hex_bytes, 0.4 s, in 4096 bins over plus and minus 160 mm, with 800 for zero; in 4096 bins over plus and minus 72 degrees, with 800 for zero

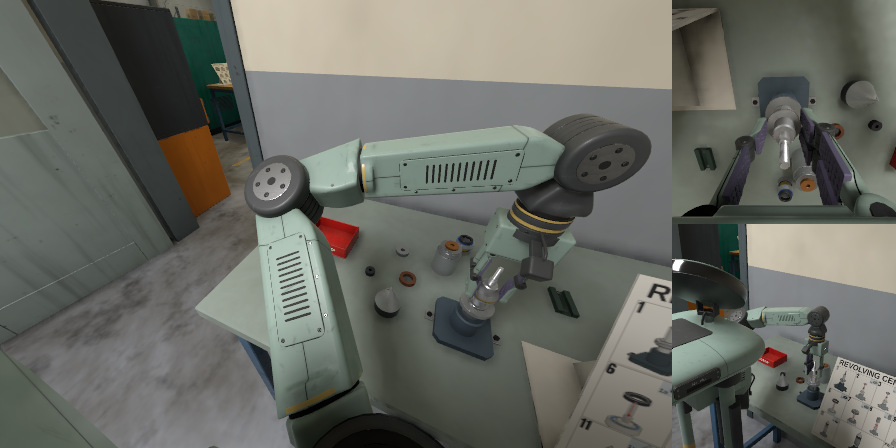R 272 338 243, 0 100 0, -91 0 42, 40. Base. Camera 481, 0 62 78, 100 0 0

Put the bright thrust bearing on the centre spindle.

80A7FD8F7800800800C1A800800800
